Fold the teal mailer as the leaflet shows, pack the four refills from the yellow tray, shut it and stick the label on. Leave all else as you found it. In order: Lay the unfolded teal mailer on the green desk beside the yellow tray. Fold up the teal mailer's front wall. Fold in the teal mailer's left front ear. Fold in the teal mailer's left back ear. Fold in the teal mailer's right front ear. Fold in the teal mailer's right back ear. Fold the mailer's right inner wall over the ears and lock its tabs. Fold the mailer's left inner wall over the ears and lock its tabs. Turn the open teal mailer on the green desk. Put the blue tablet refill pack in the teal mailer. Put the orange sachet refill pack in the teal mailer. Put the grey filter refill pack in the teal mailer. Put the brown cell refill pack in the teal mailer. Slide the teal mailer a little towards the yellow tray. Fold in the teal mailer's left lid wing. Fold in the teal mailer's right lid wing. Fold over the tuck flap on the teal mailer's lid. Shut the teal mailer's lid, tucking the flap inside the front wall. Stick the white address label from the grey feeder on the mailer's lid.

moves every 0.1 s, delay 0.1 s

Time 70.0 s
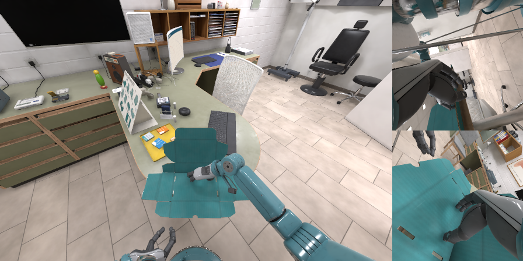C544 R505648322498597524400498501070t514504625i521589625m504589625e571606256 L470658272525548584403515520020t515470624i521436625m504435625e396591199

R501506500
R501509500
R501511500t503502500
R502512500t503503500
R502513500i500500501
hold
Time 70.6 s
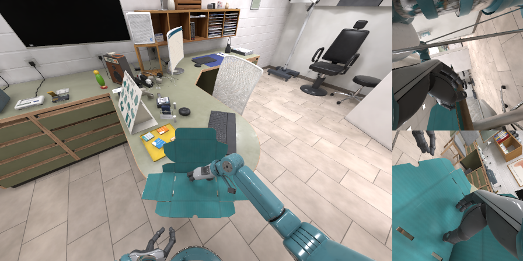C544 R505648323498597525400498501072t514502624i521589625m504589625e570606256 L469658272525548584403515520020t515470624i521436625m504435625e396590199

Rt504505501
hold
Rt504506501 L504501503
R502514500i500500499 L523502509
L541502516500499500500
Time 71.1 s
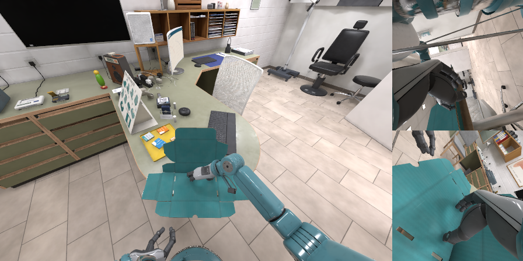C544 R505648323497597525400497500072t514502624i521589626m504589625e571606256 L471658273525548584403515520020t515470624i521436625m504435625e398593200

Rt504507501i500501499 L535500523
L517497525499500500500
Rt505508501 L504490518496500500500
Ri500500501 L500483509493500500500
L500478506487501500500
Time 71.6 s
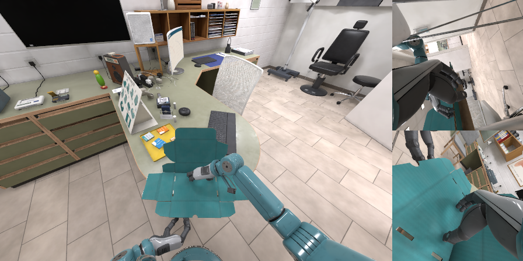C544 R505648323498597525400498501072t514502624i521589625m504589625e570606256 L483656282524551583403516518020t515470624i521436625m504436625e398597211

Rt505509501 L501475510482501499500
L500474514479500499500
L501476517478500500500m500498501
L501479520478499501500
Rt505509500i501499500 L500482522478499501500m500497501
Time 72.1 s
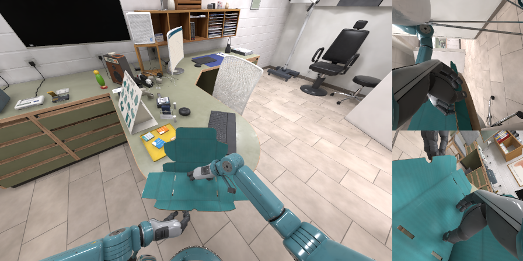C544 R505648323498597525400498501071t515503624i520590625m504589625e570606257 L483645286524575561403520513019t515470624i521436625m505438624e384587241

L500487524478499502500m499496501
L501491527480499502500
L501496528481499502500m499496502
Rt505510501i501498501 L500499528483499503500
L500503527487498504500
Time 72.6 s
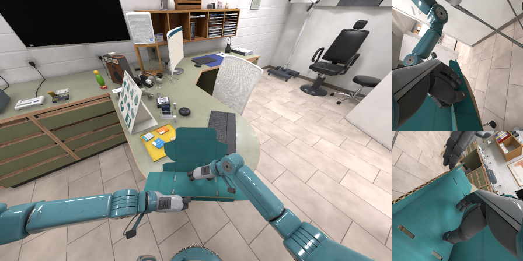C544 R505648323498597525400498501071t515503624i521590625m504589625e570606257 L483640296520593531402520504020t515471624i521436625m504436625e386574267

L501507524491498504500
Ri501497500 L501510519495498505500
Rt506510501i502497500 L501510515498499506500
L501509511499498506500
L500510510500498506500
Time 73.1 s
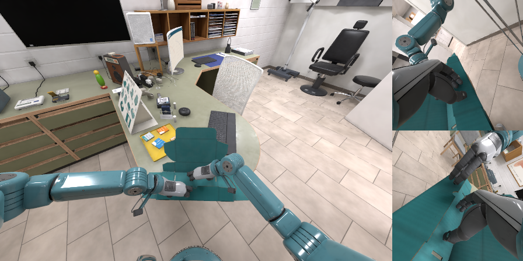C544 R505648323498597525400498501071t515504624i521590625m504589625e570606257 L483643304512597521401512500020t515471624i521436625m504436624e391572276

L499510510
Ri502496500 L497509509
R501515498t506510500 L496508508m499494504
Lm498493505
Rt506511500
Lm498493506
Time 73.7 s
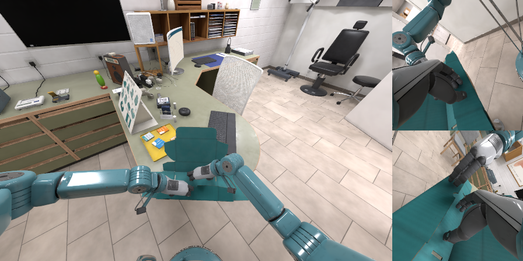C544 R505648324498597526400498501071t515503624i521590625m504589625e570606257 L484644305509597521400509499019t515471624i521436625m504438623e392573277

Lm498492506
hold
Ri501496501 Lm499490506
Rt507512501
Lm499489506
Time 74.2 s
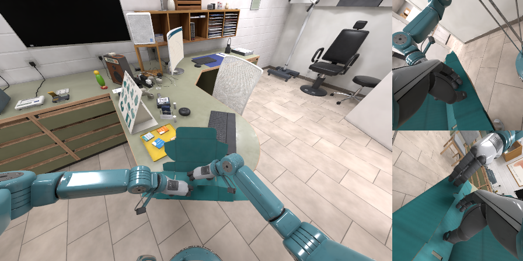C544 R505648324498597526400498501071t515504624i521590625m504589625e570606257 L484643305509597521400509499019t515471624i521436625m504438624e392573277

hold
Ri501496500 Lm498488505
L497508507499498501500t500502500i500498500m498485505
L494501501499497494500t500506500i500494500m498480505
Ri502495500 L492494493499495487500m498479504
Rt507513501 L496491483500496488500m499481503
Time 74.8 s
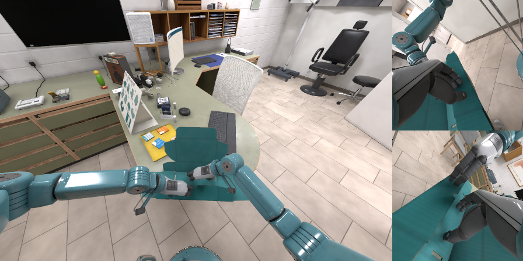C544 R505648323498597525400498501071t515503624i521589625m504589625e570606257 L482642303514597521401515497028t515474624i521432625m503429627e388572272

L499491476m500490500
R502514498 L500496475502500499500m500496500
L499500477502498498500m500501500
Rt507513500 L492500475498491490500m501509498
Ri500495501 L484497474493483481500m501512497
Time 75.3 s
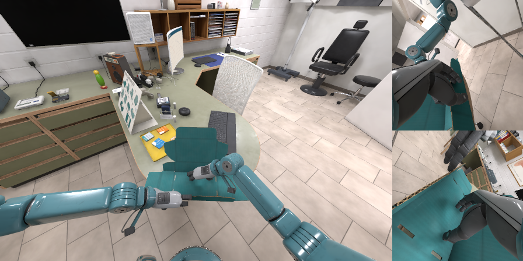C544 R505648323499597525400498501070t515504625i522589625m504589625e570606256 L482639291523594524404525492038t515477624i521430625m503417629e381576257

L480495481489481480500m501511497
L480495491487482482500
L481495498486483483500
Rt507513500 L482496499486485485500
L489498500491491491500
